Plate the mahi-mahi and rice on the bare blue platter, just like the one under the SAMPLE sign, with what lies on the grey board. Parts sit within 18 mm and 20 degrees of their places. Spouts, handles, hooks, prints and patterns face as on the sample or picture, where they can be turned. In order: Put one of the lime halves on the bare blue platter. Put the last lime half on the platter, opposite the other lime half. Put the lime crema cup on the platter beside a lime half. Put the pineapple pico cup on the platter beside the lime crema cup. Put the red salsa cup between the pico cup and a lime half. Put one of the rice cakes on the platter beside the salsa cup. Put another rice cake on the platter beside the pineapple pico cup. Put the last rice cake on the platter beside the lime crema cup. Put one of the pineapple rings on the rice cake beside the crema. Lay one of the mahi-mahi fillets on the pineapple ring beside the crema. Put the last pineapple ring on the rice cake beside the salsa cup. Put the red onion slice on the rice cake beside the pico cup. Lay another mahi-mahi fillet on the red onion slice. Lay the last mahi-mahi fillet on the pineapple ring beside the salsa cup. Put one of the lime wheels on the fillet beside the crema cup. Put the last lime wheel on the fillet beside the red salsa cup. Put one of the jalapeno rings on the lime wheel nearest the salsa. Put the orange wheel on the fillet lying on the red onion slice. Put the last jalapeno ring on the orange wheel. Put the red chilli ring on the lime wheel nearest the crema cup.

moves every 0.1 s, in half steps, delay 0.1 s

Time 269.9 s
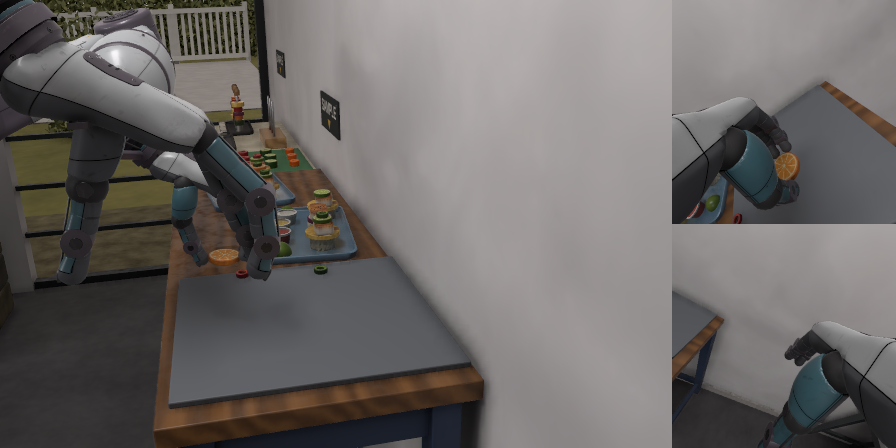C519 R467546366501600500600499509119t521486652i530630654m506630655e393550276 L456587479508600502402508483044t521474653i533410655m509409654e395518584

L531498620498502502500e390542567
L531500620500502502500e399544555
L532500620500502502500e407544545
L532500620500502502500e416538535
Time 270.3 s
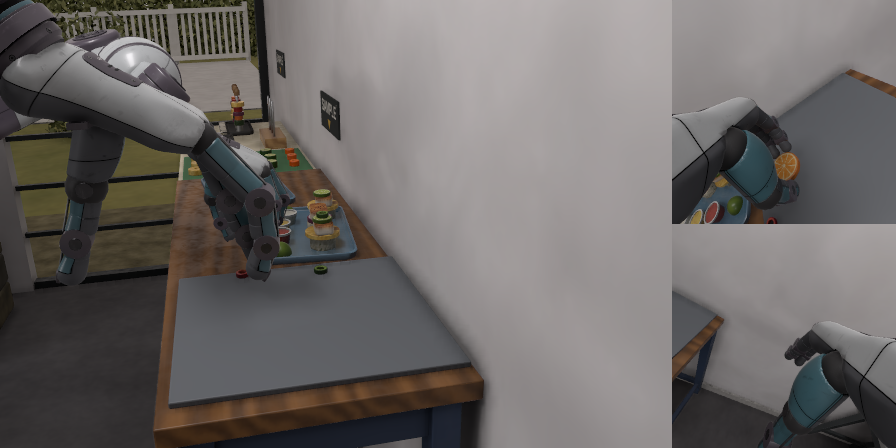C519 R467546366501600500600499509119t521486652i530630654m506630655e393550276 L463587505506600501401506485044t521474653i533410655m509409654e372527599

L532500620500502502500e426534527
L532500620500502502500e433534523
L532500618e444530516
L532500618500502502500e454524512
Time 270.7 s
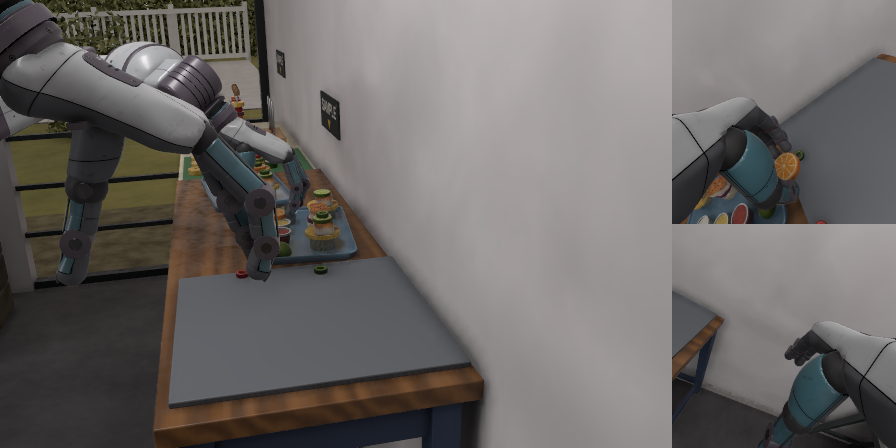C519 R467546366501600500600499509119t521486652i530630654m506630655e393550276 L470587530504600501401504487044t521474653i533410655m509409654e356535605

L532500620e463520508
L532498620500502502500e469514507
L531500620500502502500e475512506
L531502620500502502500e482510504
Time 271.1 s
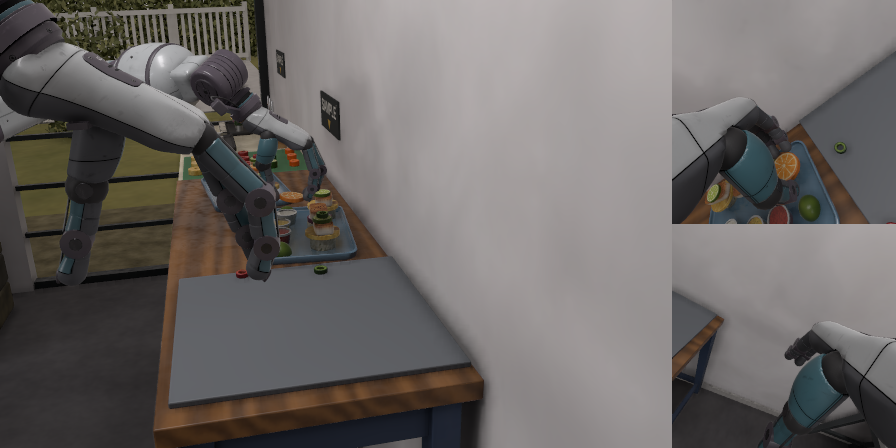C519 R467546366501600500600499509119t521486652i530630654m506630655e393550276 L476587556502600501401502489044t521474653i533410655m509409654e347540607

L532508616500502502500e494506501
L529514604e500504500
L524524589500502500500e500502500
L515536560e500504500
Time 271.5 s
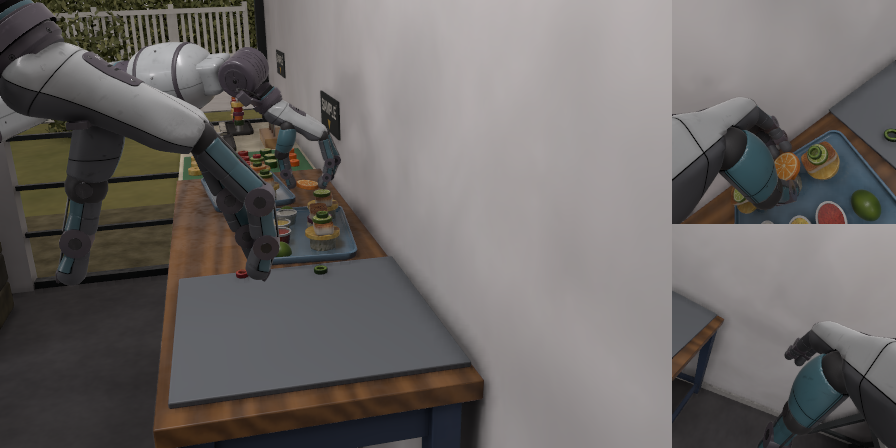C519 R467546366501600500600499509119t521486652i530630654m506630655e393550276 L483588580500600500400500490044t521474653i533410655m509409654e346541607

L510542535e502510502
L503536516e500508500
L501526504e498502500
L500512498e498502500
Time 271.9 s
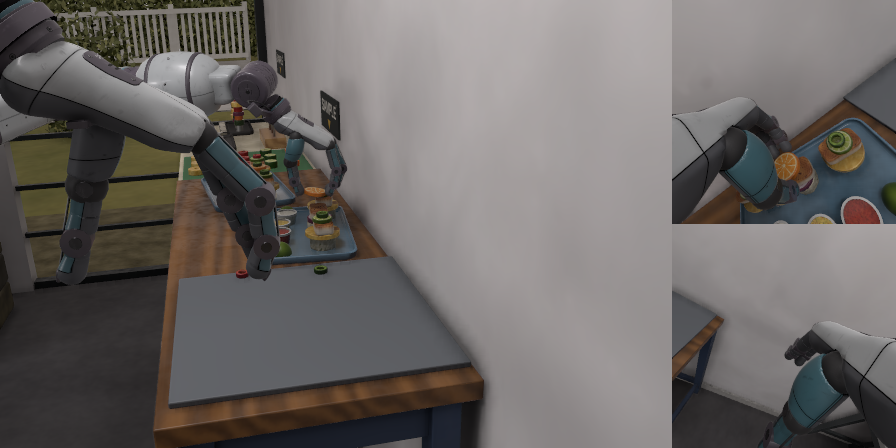C519 R467546366501600500600499509119t521486652i530630654m506630655e393550276 L485596590500600500400500491044t521474653i533410655m509409654e346542607

L500504498e498502500
Le500500500
hold
L500502500
L500512500
